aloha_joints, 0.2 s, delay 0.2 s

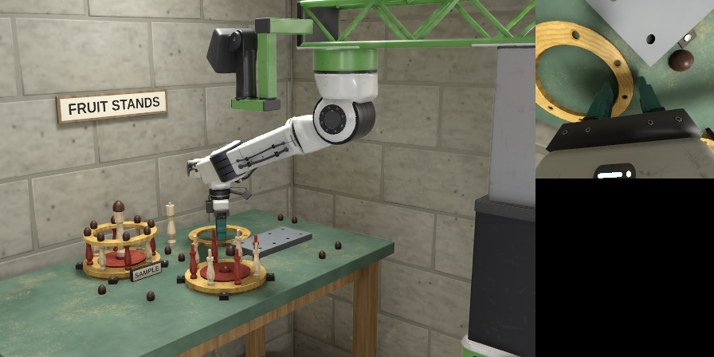R joints -10 67 79 40 -67 -79 -83, 936 -164 38, 0 0 -100, -80 60 0, 45. Torso joints 526. Base. Camera -462 1088 625, 67 -71 -21, -73 -69 -1
[-0.176, 1.167, 1.379, 0.706, -1.167, -1.387, -1.450, 0.48, 0.526, 0.000, 0.000, 0.000]

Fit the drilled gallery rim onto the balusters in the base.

[-0.157, 1.135, 1.370, 0.652, -1.148, -1.339, -1.417, 0.05, 0.526, 0.000, 0.000, 0.000]
